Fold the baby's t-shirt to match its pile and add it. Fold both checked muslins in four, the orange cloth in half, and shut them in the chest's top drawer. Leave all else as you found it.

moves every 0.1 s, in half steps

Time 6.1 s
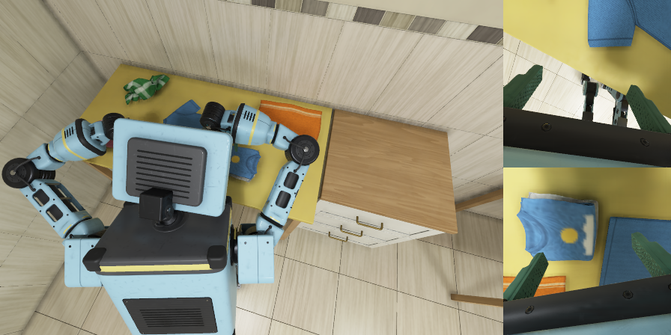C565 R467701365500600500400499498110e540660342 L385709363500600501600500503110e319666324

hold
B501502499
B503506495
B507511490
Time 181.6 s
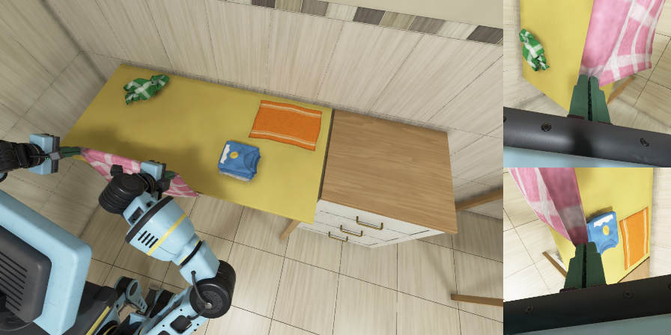C565 R435666322515581556522442578002e477652243 L351665346516581557478559422001e272649303

hold
L501498498500500500500
hold
R500500500 L500500500
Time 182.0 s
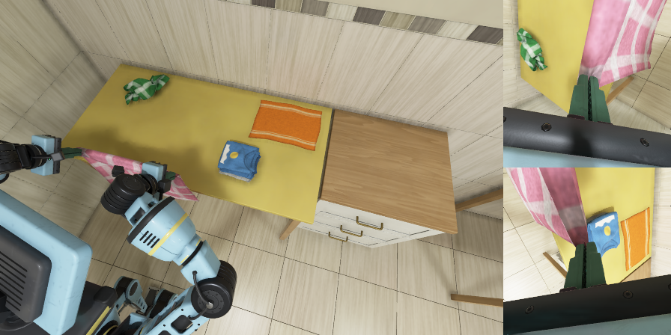C565 R435666322515581556522442578002e477653243 L351666345516581557479559422001e271649303

hold
hold
hold
hold
hold
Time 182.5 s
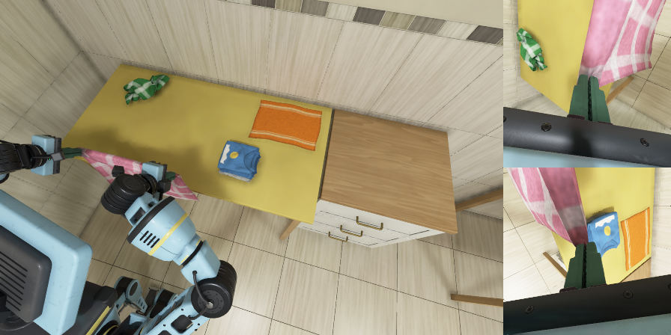C565 R435666322515581556522442578002e477653243 L351666345516581556478559422001e271650303

hold
hold
hold
B501500500
B507500500
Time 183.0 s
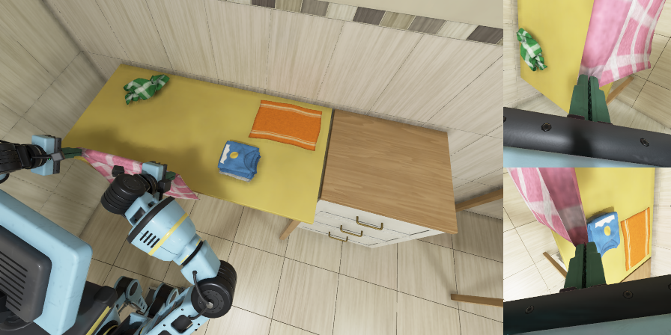C565 R435666322515581556522442578002e477653243 L351666345516581557478559422001e271650304

B517500500
B529500500
R503504507500500500500 B540500501
R503504507 B548499501
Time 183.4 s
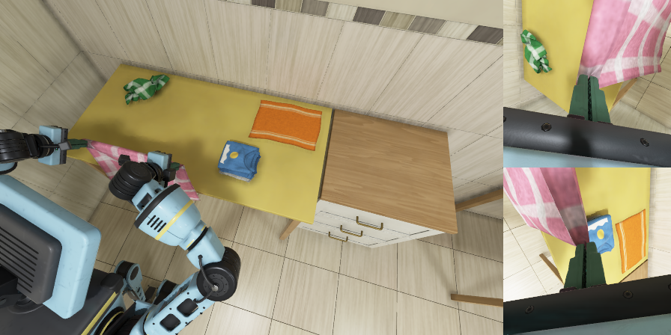C565 R437666333515581557521441578002e481653255 L354666356516581557479559422001e274650315

B555499500
B561499500
B563500501
B564500501
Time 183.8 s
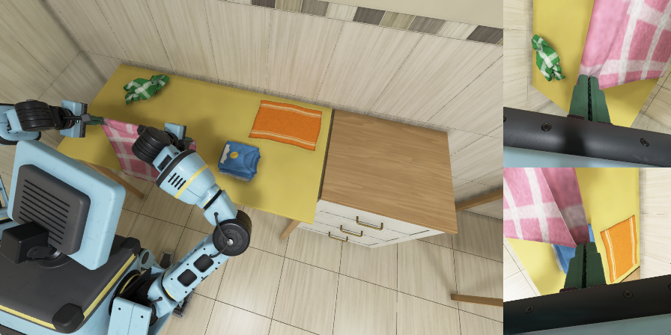C565 R445666359515581557521441578002e488653280 L361666382515581557479559422001e281650340

B563499501
B560499500
B555499500
B549500500
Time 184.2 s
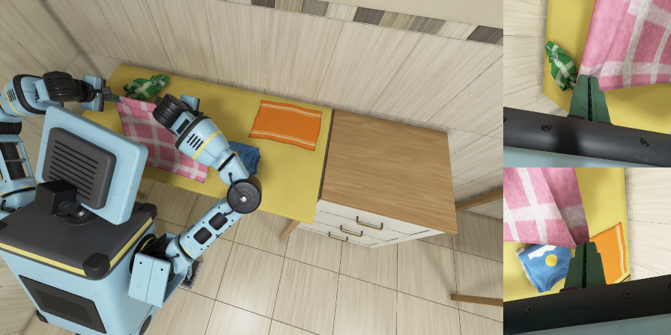C565 R452666385515581557521441578002e495653306 L369666408515581556479559422001e289650365

B540500501
B530500501
B519500500
B508500500
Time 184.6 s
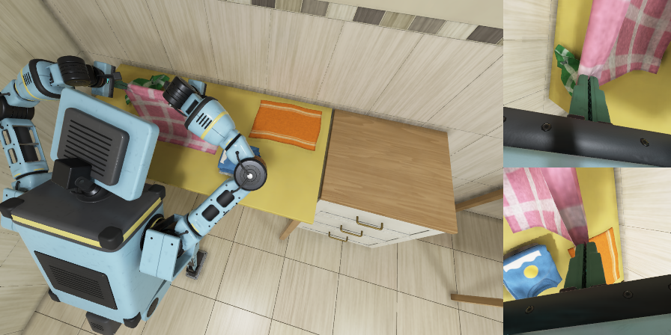C565 R456667399515581556521442578002e499653320 L372666422515581556479558422001e292650379

hold
hold
hold
hold
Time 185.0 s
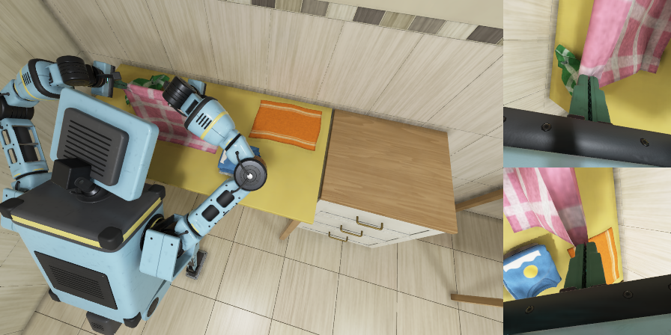C565 R455666398515581557521441578002e499653320 L372666421515581557479559422001e292650379

hold
hold
hold
hold
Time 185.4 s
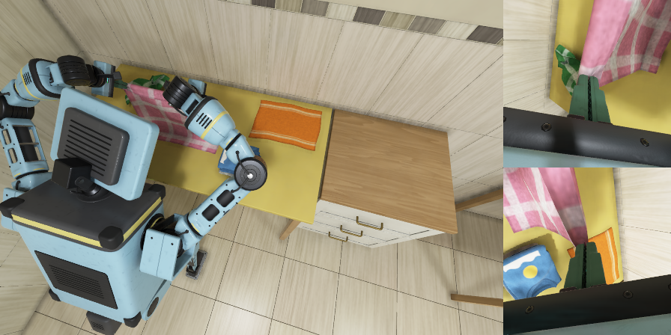C565 R456666399515581557521441578002e499653320 L372666421515581557479559422001e292650379

hold
hold
hold
hold
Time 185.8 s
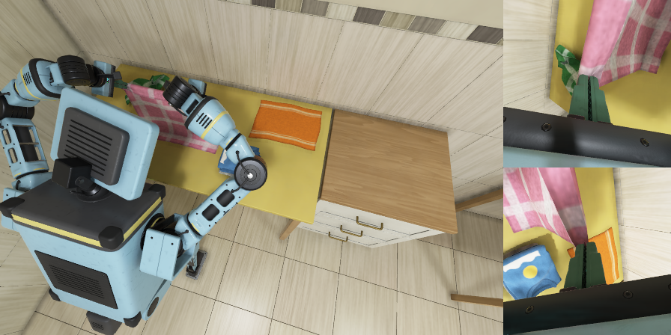C565 R456666399515581557521441578002e499653320 L372666421515581557479559422001e292650379

hold
hold
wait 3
R505514515 L504514517
R508530532 L510528533
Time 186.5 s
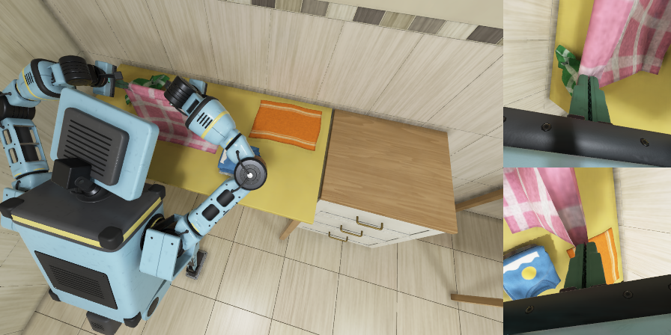C565 R456668401515581557521441578002e499654320 L372668424515581557479559422001e293650379

R512538541 L512536541
R511536538500502500500 L511536538
R510532535 L509534537500500500500
R510532535498500499500 L509532537
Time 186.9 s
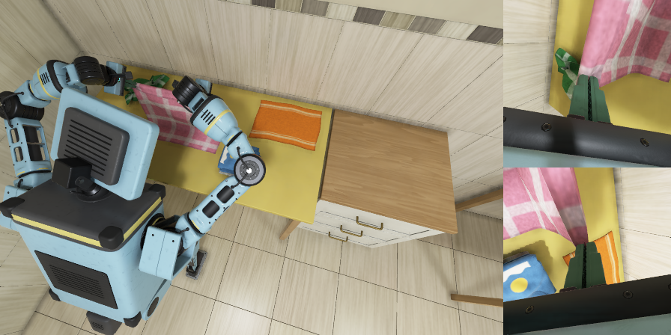C565 R458676409515581556522442578002e498658324 L375675432515581556479558422001e295655383

R512534536 L511534538498502499500
R510536535 L512536536
R509534537 L510536535499500502500e513514509
R510534535500502500500 L510534535e516512508
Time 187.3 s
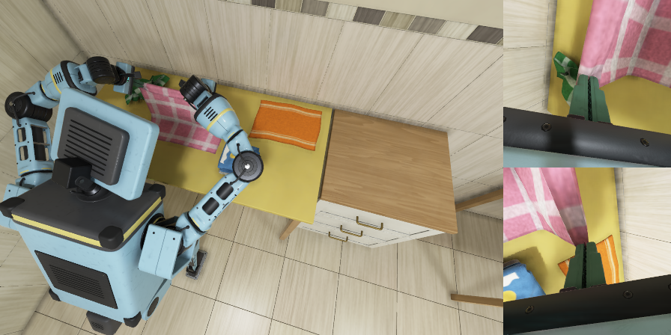C565 R461684418515582555522443579002e497661328 L377683440515582555478557421001e298659385

R510534535 L510534535500500500500e518512509
R509536537497500501500 L509534537498500499500
R510534535 L509534537
R510536535 L509536537499500502500
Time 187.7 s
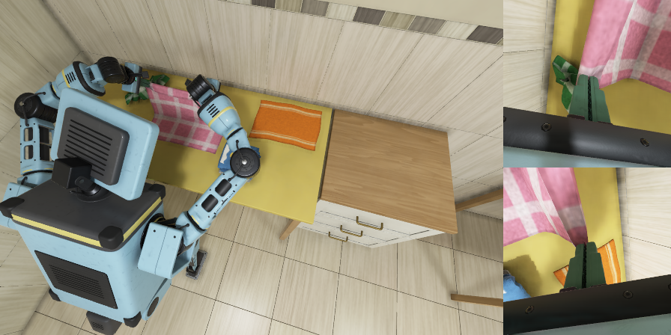C565 R463692426515583554522444580002e494665332 L379691449515583554478556420001e302662387

R510534535500500500500 L512536534
R512538534497500501500 L512538534498500499500
R508538532 L510540533497500501500
R508540529497500501500 L508540532497500501500
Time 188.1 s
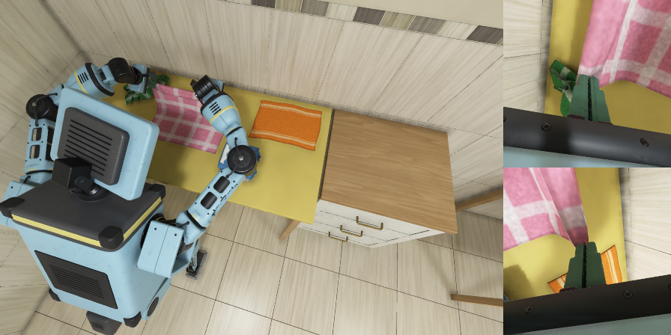C565 R465700433515584552522446581002e491669337 L381699456514584552478554419001e307667389

R509540527497500501500 L506542528497500501500
R507544526496500502500 L507542526496500502500
R506544523494500501500 L506544523494500501500
R506542520494500501500 L507544519494500501500
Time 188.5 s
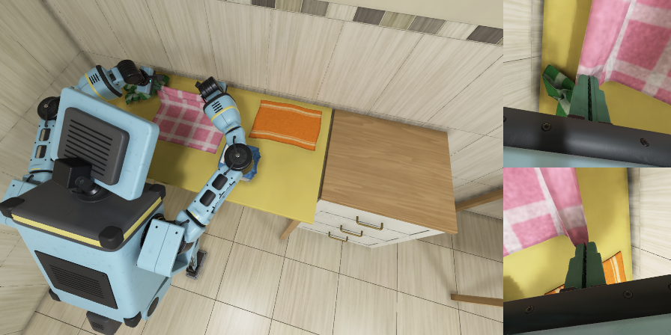C565 R467710438514586549523449583002e488674341 L383709462513586549477551417001e312672391

R504526512 L502528511
L502508504
L500498500
hold
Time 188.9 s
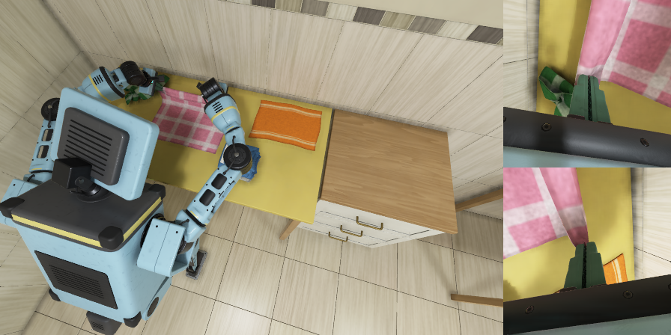C565 R467712439513586549523450583002e487675342 L383711463513587548477550417001e314674391

hold
hold
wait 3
R493500478494500501500e500498500 L491500480494500501500e485490497
R482502458491500503500 L483500460492500502500
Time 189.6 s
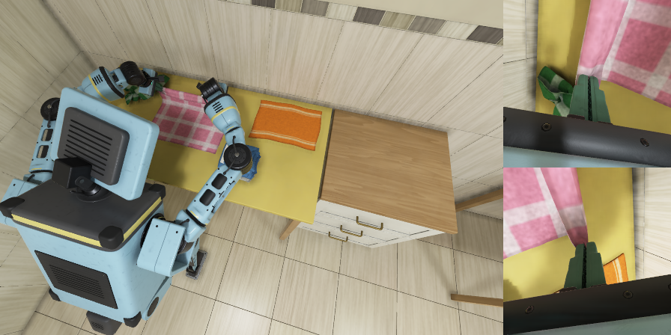C565 R466712438513587547523451584002e488675341 L383711461513587547477549416001e313673391

R480500449489500502500 L478498453491500503500
R482502450489500502500e514484485 L478500453488500504500
R480504454488500504500 L480502454488500504500
R481506452488500504500 L480504454489500502500
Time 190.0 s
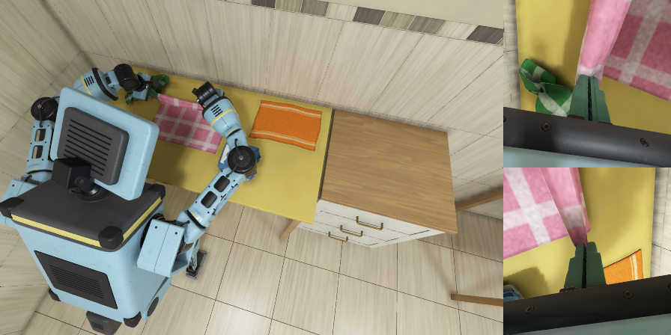C565 R462712427511591540524459588002e492673338 L378711451511591540476541412001e306672390

R481510452486500503500 L480506454489500502500
R481514452485500505500 L480510454488500504500
R483518453485500505500 L482516455485500505500e477500495
R484520454488500504500 L482520458486500503500e479498496
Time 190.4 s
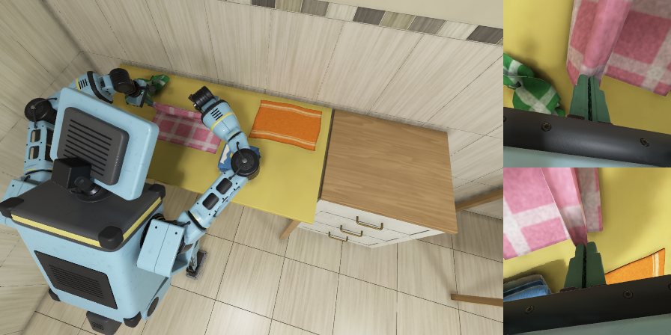C565 R458715416508595531525468591002e494674335 L374714440509594532475533409001e300672390

R486522455488502504500 L486522460488500504500
R488526456488500504500 L488528459487500506500
R489534457486500503500 L489534462485500505500
R490534460486500503500 L491536466486500503500
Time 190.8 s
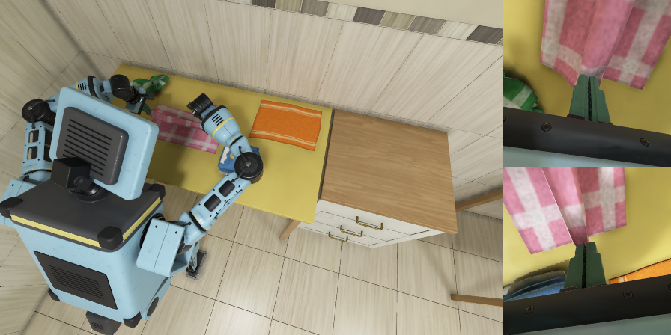C565 R455721406506597522526477594002e497676333 L371720432506597522474523406001e297674389

R488534464489500502500 L490538467488500504500
R490538465488500504500 L489540469488500504500
R492540468488500504500 L491540470486500503500
R493544474486500503500 L493542474486500503500
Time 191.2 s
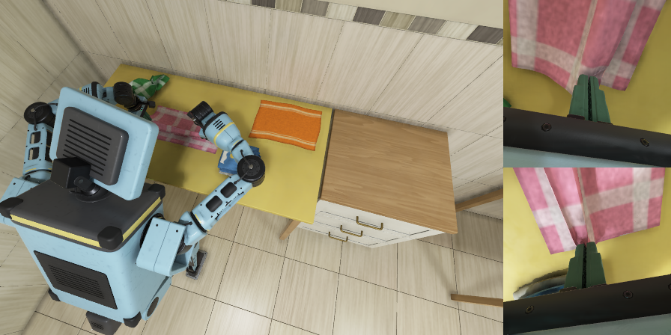C565 R453729399504599513527486595002e499679332 L369729425504599513474514404001e295678389

R494546480486500503500 L494544480488500504500
R495544485488500504500 L495542485490500505500e503512502
R497528491e498506503 L498526492493500503500
R499508497e500496500
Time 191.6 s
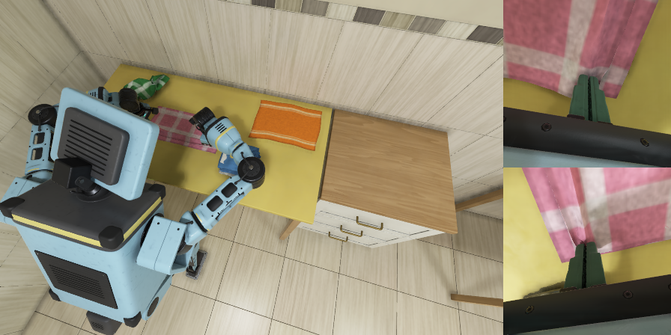C565 R452738395501600505527495596002e499683332 L368737421501600506473506404001e296681390

hold
hold
hold
hold
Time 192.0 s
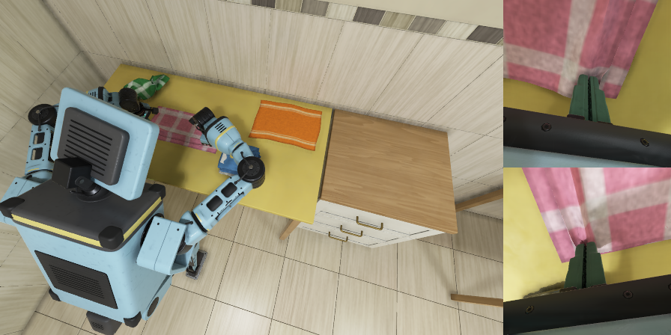C565 R452738395501600505527494596002e499683332 L368737421501600506473506404001e296681390

R499504494497500501500 L495504492497500501500
R498506492494500501500 L492506487494500501500
R498510489493500500500 L491510485493500503500
R498512489492500502500 L493512486492500502500
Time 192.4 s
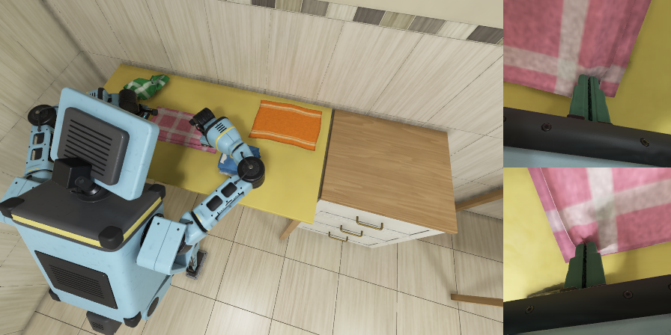C565 R451739393501600501527498596002e499683332 L367738419500600502473502404001e295682390

R498512492 L495512490494500501500
R499510497 L498510496
R499510497
L500504500
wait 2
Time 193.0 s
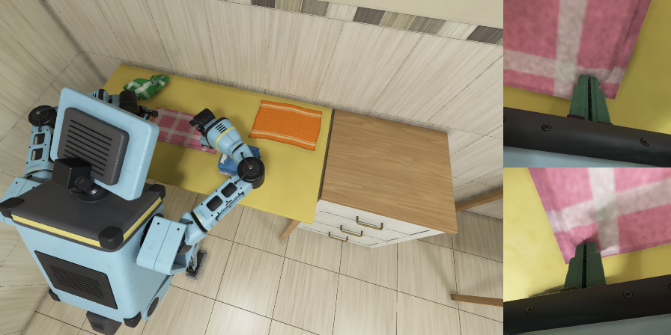C565 R451740393500600501527499596002e499684332 L367740418500600501473501404001e295683390

R500510493498500499512 L497504493500500500513
R499510487498500499524 L496504488500500500525
R497504486 L496504488
R496502488499500502500 L496502488
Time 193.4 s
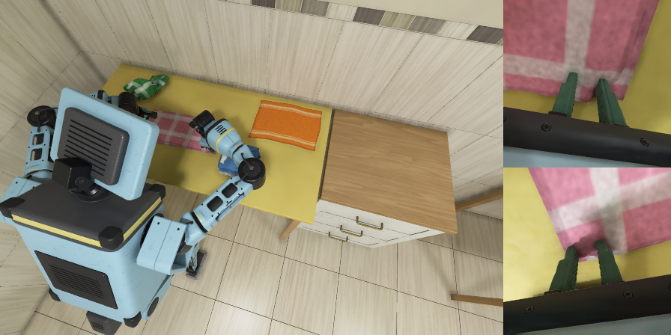C565 R451741391501600500527500596026e500684332 L366740416500600501473501404026e293683389

R497500493 L498500492
R498494496 L500496496
R498480499 L501482498
R501464503500498500500 L502464501
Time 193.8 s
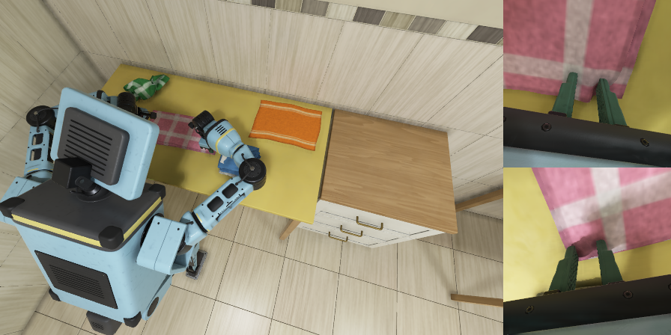C565 R450739390500600500527500596026e500684331 L366738415500600500473500404026e293683389

R503442507500490500500 L506444509
R504426512500482500500 L509430515
R505418515500478500500e492482505 L511420519e522458500
R503424514500480500500e492496505 L511426517e523460498
